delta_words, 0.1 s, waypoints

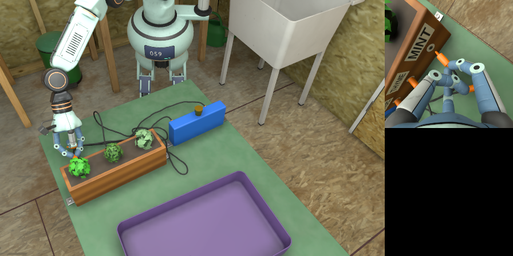R -356 869 597, 16 82 -54, -56 53 64, 15, tips 0 28 101, 7 3 142, -10 4 145. Base. Camera 1723, 3 77 64, 100 -4 0

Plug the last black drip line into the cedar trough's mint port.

R right 3 up 2 near 7 tipaway 1 ccw 2 tipleft 1 close 15t500500500i492499495m509500496 B500500501
